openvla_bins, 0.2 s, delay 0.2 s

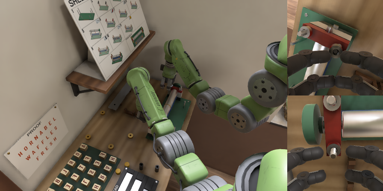R 137 -54 1141, -2 69 72, -40 66 -64, 27, tips 18 -22 130, 18 21 131, -18 21 131, -18 -21 130. L 40 111 944, 24 72 66, -97 13 21, 11, tips 18 13 131, 18 -13 130, -18 -6 127, -18 7 127. Base. Camera 1678, 2 -71 -71

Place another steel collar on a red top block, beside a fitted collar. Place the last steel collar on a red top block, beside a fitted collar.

128 122 122 128 128 128 55 128 128 128 128 128 128 128 128 128 128 128 128 129 126 124 120 136 151 0 128 128 128 128 128 128 128 128 128 128 128 128 128 128 128
